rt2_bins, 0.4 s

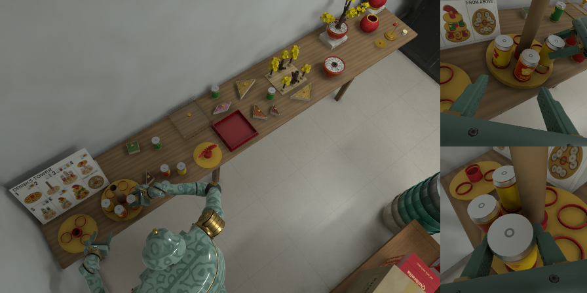R 537 -87 112, 54 63 -57, 76 -65 -1, 52. L 483 133 191, 54 -63 -55, -76 -65 0, 70. Base. Camera -123 7 1942, 25 -34 -91, -75 -66 4

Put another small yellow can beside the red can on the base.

0 126 130 123 128 128 130 147 128 128 128 128 128 128 93 128 128 128
